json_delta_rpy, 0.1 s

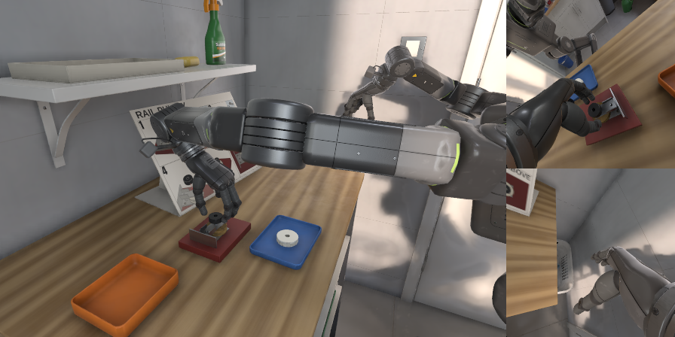R 567 -85 184, 0 0 -100, 100 0 0, 96, tips 15 -12 123, 21 106 124, 4 106 125, -13 107 122, -28 104 102. L 435 521 70, 1 -1 -100, 82 58 0, 42, tips 15 -18 124, 23 -75 125, 6 -75 125, -10 -40 66, -21 -39 60. Base. Camera -93 742 419, 79 -48 -39, -52 -86 0

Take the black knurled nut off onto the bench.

{"right": {"position": {"x": -0.4, "y": 0.1, "z": 0.2}}, "left": {"rotation": {"roll": 0.1, "pitch": -0.1, "yaw": -0.6}}}
